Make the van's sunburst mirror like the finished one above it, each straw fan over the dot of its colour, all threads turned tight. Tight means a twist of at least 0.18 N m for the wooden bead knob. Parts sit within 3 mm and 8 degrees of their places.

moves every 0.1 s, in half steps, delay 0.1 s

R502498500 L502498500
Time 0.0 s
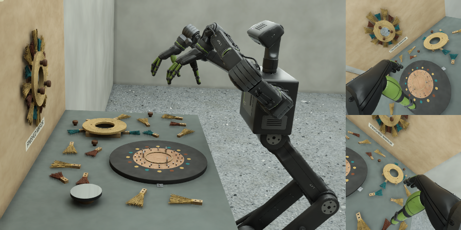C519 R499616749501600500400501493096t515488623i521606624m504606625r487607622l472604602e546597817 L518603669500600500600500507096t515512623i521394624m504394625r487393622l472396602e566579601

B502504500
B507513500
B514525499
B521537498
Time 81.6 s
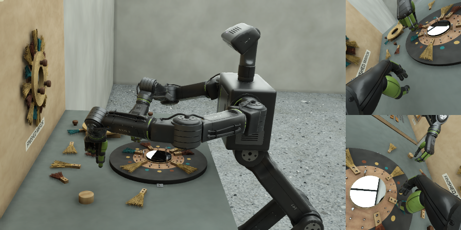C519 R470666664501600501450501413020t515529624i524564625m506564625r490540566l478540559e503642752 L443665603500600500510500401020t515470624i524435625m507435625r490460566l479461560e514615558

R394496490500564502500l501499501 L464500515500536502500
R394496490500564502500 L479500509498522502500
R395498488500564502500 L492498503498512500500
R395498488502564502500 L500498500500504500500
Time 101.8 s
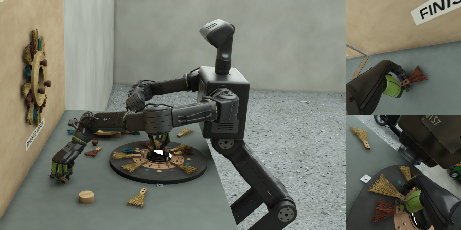C519 R495680681500600500600500506016t516532624i524563625m507562625r490543555l478542551e472638748 L413683604499600500573500569014t515469625i524440625m506440626r490459566l479461559e496616583

Rt500498500 Lt502481494i499506498m499507497r500500497l501500497
Li499507498m499508497
R504490501i499501500 L502488500m499508497r500500497l501500497
R504478503 L502476502i499508497r500500497
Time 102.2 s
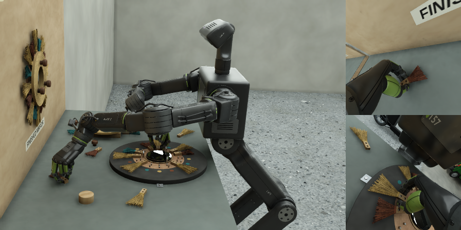C519 R495680681500600500600500506018t516530624i524563625m507563625r490543555l478542551e472638748 L413683604500600500573500569011t515466624i524439625m506440625r490460563l479461557e497616582

R497456508498504500500m500501500r500499502l500499501 L505454505500504500500l500500498
R488434516498508500500r500498506l501498505 L511434506500510500500r500500497l500500498
R471436532500520500500i501500500r500498504l500498504 L525426509500524500500
R453458550500532500500r500497504l501498504 L538436515500538500500r500499497l500499498e544468462
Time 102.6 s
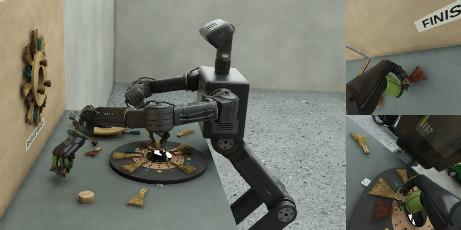C519 R493670683500600499600500501019t516530624i523564625m507564625r490542559l478540553e471632753 L414673604499600500576501565011t515466624i524440625m506440625r490460560l479461554e500611579

R434480570500544500500t499500500r500498504l501499504e515486595 L552458521500552500500
R416492583500554500500e526488606 L561480524500564500500
R407498590500560500500e534494604 L567494527500570498500r499499498l500499499
R407500592500562500500r500500502l500500502e539492596 L569498526500572498500
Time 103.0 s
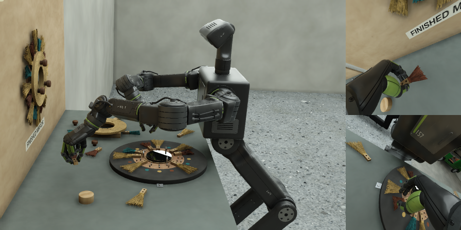C519 R477666698500600499594500466019t515529624i524564625m507564625r490539564l479539558e477630774 L426666608499600500596501528011t515466624i524440625m506440625r491459558l479460552e514608568

R409498593500562500500 L569498526500572500500
R409496593500560500500 L569498526502572500500t501484495r500498499l500499499
R407498592500560500500r500501501 L571500528500572498500
R407500592500560500500 L569500526500572498500
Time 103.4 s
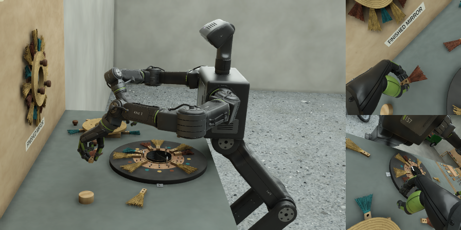C519 R457666718501600499569499428019t515529624i524564625m507564625r490539565l479539559e485629790 L440665614499600500597501475011t515466624i524440625m506440625r490457556l478459551e527611561

R407500592502562502500 L569500526500572498500
R407498592502562502500 L569498526502572498500
R407498590500560500500e514484518 L569498526502574498500
R407498590500560500500 L569498526500574500500
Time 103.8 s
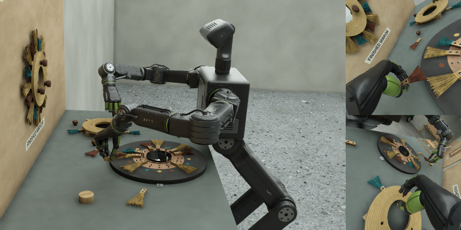C519 R437666739500600499530499404019t515529624i524564625m507564625r490540566l479539560e490627796 L455665619499600500571500429011t515466624i524440625m506440625r490457556l478458551e534613558

R407498590502560502500 L569500526500572498500
R407498590502560502500 L569500526500572498500
R414508581500556500500 L569500526500574498500e492496503
R426526567500548500500 L569500526500574498500
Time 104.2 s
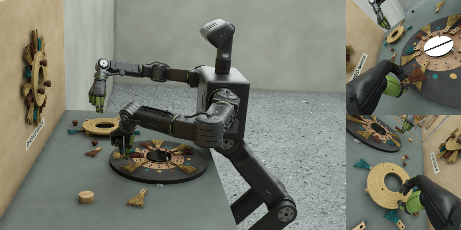C519 R417666759501600499485499401019t515529624i524564625m507564625r490540566l479539560e489625795 L470666624499600500525500403011t515466624i524440625m506440625r490457556l478458551e535614558

R445544549502536502500 L569500524500572498500
R466556530502522502500 L571500524498572498500
R484552514502510502500 L569498524498572498500
R494538501 L569498526500572498500
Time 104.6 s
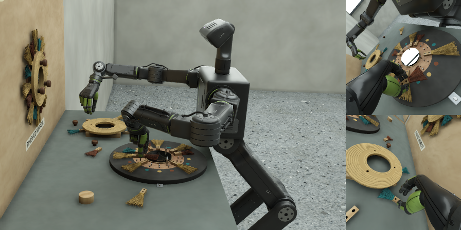C519 R407677769501600499462500407019t515529624i524564625m507564625r490540566l479539560e486628791 L485666629499600500471499404011t515466624i524440625m506440625r490457556l478458551e531614559

R500522498 L569498526500572498500
R503508496500500500500 L569498524500572498500e459492517
R502502498 L564500523500566500500
L554500519500556500500
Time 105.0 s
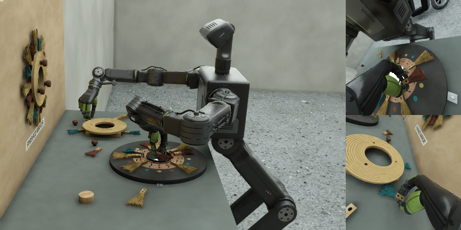C519 R406681769501600500462500408019t515529624i524564625m507564625r490540566l479539560e486630790 L499666634499600500426500433011t515466624i524440625m506440625r490457556l478458551e523613562

L541514514500542498500
L525538507500526498500
L514546504500514500500
L508538501
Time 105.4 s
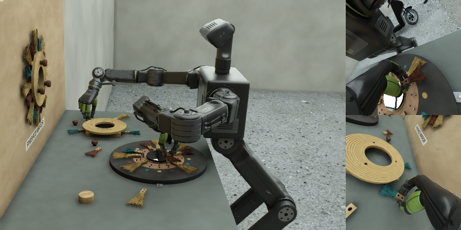C519 R406681769501600500462500408019t515529624i524564625m507564625r490540566l479539560e486630790 L507671637500600500410500455011t515466624i524440625m506440625r490457556l478458551e518616565

L504522499
L502510498
L500504500
L500500500
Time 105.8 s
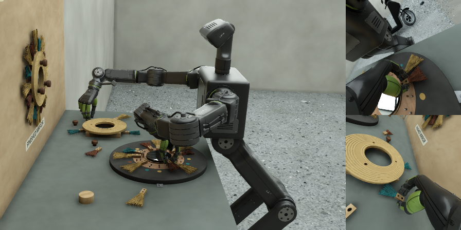C519 R406681769501600500462500408019t515529624i524564625m507564625r490540566l479539560e486630790 L507676637500600500410500456011t515466624i524440625m506440625r490457556l478458551e518618565

hold
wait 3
L502500498
R503496496 L503500496
hold
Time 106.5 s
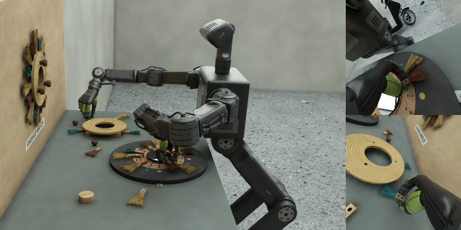C519 R406681769501600500462500408019t515529624i524564625m507564625r490540566l479539560e486630790 L507676637500600500410500456011t515466624i524440625m506440625r490457556l478458551e518618565

hold
hold
hold
R503502496502500500500 L502500502
R503504492 L502500502498498500500
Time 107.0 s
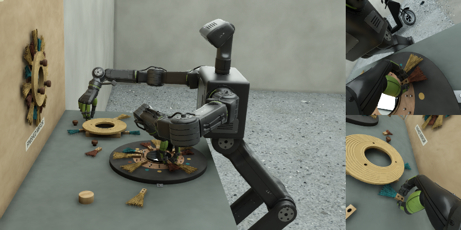C519 R406681768501600500462500408019t515529624i524564625m507564625r490540566l479539560e486630790 L507676637500600500410500456011t515466624i524440625m506440625r490457556l478458551e518618565

R503508494
R502508498 L500500500500500500500
R502508498 L502502500
R502508498 L502506500
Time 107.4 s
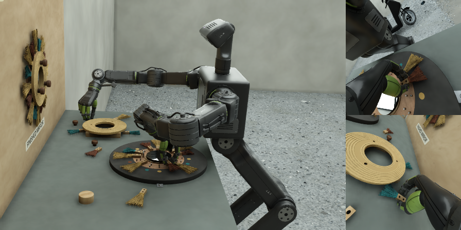C519 R406684768501600500462501408019t515529624i524564625m507564625r490540566l479539560e486631790 L507677637500600500410500456011t515466624i524440625m506440625r490457556l478458551e518618565

R502508500 L502510500
L502510498e495496503
L502508498e498496502
hold
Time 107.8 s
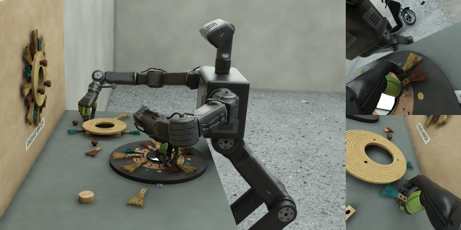C519 R406685768501600500462501408019t515529624i524564625m507564625r490540566l479539560e486632790 L507679637500600500410500456011t515466624i524440625m506440625r490457556l478458551e517618565

L502498500
hold
hold
hold
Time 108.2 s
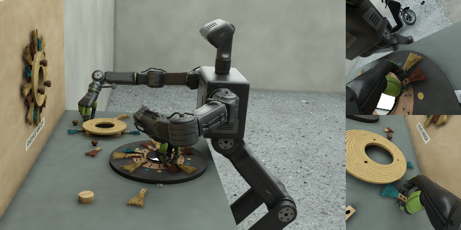C519 R406685768501600500462501408019t515529624i524564625m507564625r490540566l479539560e486632790 L507679637500600500410500456011t515466624i524440625m506440625r490457556l478458551e517618565

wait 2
Rm499499500 Lt501485495m500507497
Rt500504500i500496500m499495500 Lt500493498i499504499m500503499
Lt500501500i500499500m500499500
Ri500496500m500495500 Lt500502500i500497500m500498500
Rt500499500i500495500m501500500 Lt500503500i500496500m500496500
Rt501503499i499499499m500499499
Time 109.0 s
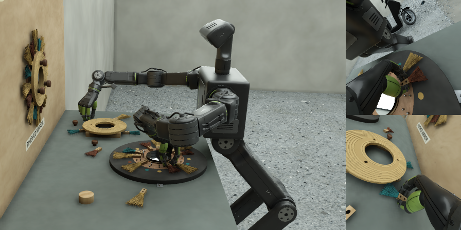C519 R406685768501600500462501408014t515531624i524561625m506560626r490540566l479539560e486632790 L507679637500600500410500456015t515469625i524438625m506440625r490457556l478458551e517618565

Rt501510498i499497499m500496498r500500498l500500498 Li501500500
Rt502517495i499495498m499493497r500500497l501500497 Li500501500m500497501
Rt502517495i499493498m499492497 Lm500496501
R502496500i499491498m499491497r500500497l501501497 L502492500
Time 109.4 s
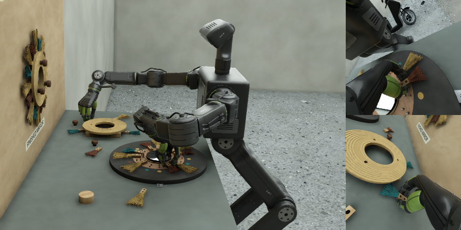C519 R406685768501600501462501408012t515533624i524560625m506560625r490540564l479539557e486632790 L507679637500600500410500456017t515470624i524437625m506439624r490457556l478458551e517618565

R500492500i498491497r500500497 L502478500m499495501
R489490505l501500498 L500456498500496500500t500501500m500498501
R474492511t501516495r500500497l500500498 L494436497500490500500i500499500r500501502l500501501
R475486509 L485442492500478500500m501501500r500502506l501502505
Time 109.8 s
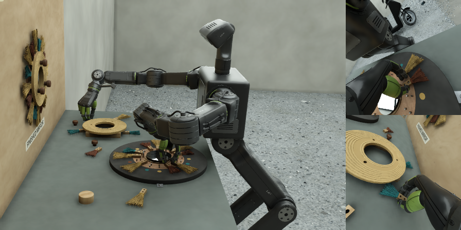C519 R403684769501600500462500408011t515533624i523559625m506559625r490540560l479539555e482630785 L506670637500600500412500453020t515471624i524437625m506434626r490457556l478458551e519615564

R490474501i499493497r500501497l500500498 L476468487500466500500r500502504l500502504
R505452495 L468488482500452500500r500502507l501502504
R516432488l500501498 L460496480500442500500l500501505e543498482
R530426474 L455498478500436500500r500501505e545498482
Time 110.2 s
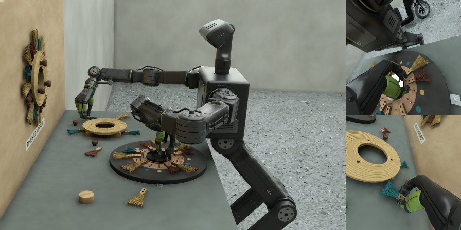C519 R403675768500600500462501408011t515533624i523560625m506559625r490541558l479540552e482626786 L499666634500600500432500426020t515471624i524436625m507435626r490460563l478461556e527614561

R547436454r499501499 L453498477500434502500r500500502e545502484
R561458436500498500500 L453500477500434502500r500500501e540504487
R575482421 L453500477500434500500e538500489
R583496412t500516494m500492496r500501499l500501499 L453498477500434500500l501500500
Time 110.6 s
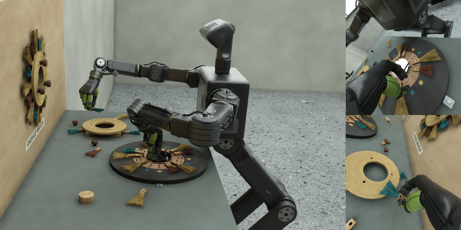C519 R414666755500600501462501407011t515533624i523560625m506559625r490542557l478541551e491626798 L488666629501600500476500403020t515471624i524436625m507435625r490460566l478461559e536614558

R585500411498498500500e532500533 L453498477500434502500
R583498410e521498521 L455498478500434502500
R583498410498498498500e516502514 L455498478500434502500
R583500412498498498500e505500505 L453498477500434502500
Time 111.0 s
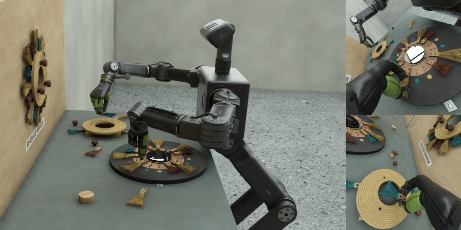C519 R430666738500600501463501407011t514533624i523559625m506559625r490542556l478542551e497626803 L479666625500600500519500402020t515471624i524436625m507435625r490460566l479461559e542615556

R583498412 L453498477500434500500
R583498412498498500500 L455498478500434500500
R583500412500496500500 L455498478498434502500
R583498412 L454498480498434502500
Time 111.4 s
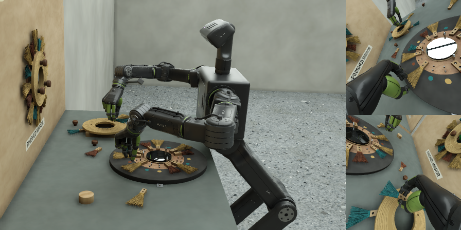C519 R447666719500600500464500407011t514533624i523559625m506559625r490542556l478542551e496626802 L468666619500600500564500423020t515471624i524436625m507435625r490460566l479461559e544615556

R582498414 L452498479500434502500
R582498414498498498500 L456498480500438500500
R582498414 L464496483500448500500
R582498414498498500500 L473496488500460502500
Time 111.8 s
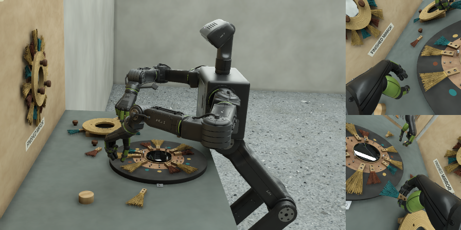C519 R464666700501600500466501406011t514533624i523559625m506559625r490542556l478542551e488628793 L458666615500600500591500459020t515471624i524436625m507435625r490460566l479461559e539614557

R582498414 L485496494500474502500
R577498422e454500425 L494496497500486500500
R566498432
R549500450
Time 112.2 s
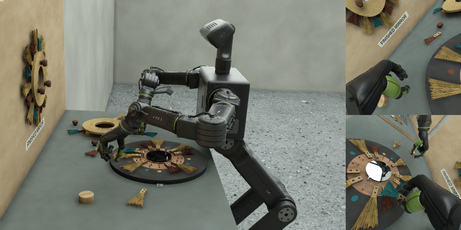C519 R481666682500600500467500406011t514533624i523559625m506559625r490542556l478542551e478628777 L455665613500600501597500475020t515471624i524436625m507435625r490460566l479461559e537614557

R532502470498498500500
R518502486
hold
hold
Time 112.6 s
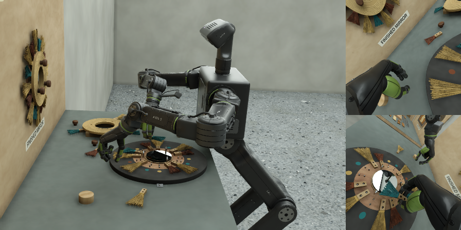C519 R487666675501600499468500405011t514533624i523559625m506559625r490542556l478542551e476629772 L455666613500600500597500475020t515471624i524436625m507435625r490460566l479461559e537614557

hold
hold
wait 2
R499500506 L501498504
hold
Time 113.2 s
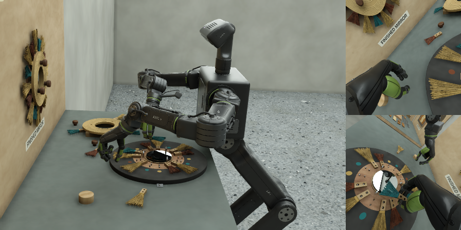C519 R486666675501600499468499405011t514533624i523559625m506559625r490542556l478542551e476629772 L455666613500600500597500475020t515471624i524436625m507435625r490460566l479461559e537614557

hold
R502498500502500500500
hold
B499501500
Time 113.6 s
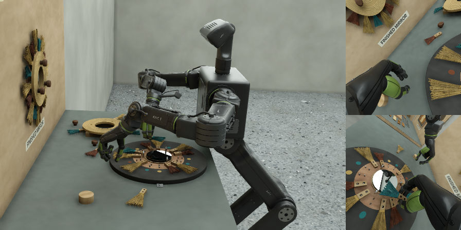C519 R486666675501600500468500405011t514533624i523559625m506559625r490542556l478542551e476629772 L455666614500600500597500475020t515471624i524436625m507435625r490460566l479461559e537614557

B493506500
B483516499
R508496499 B471526498
B463534498
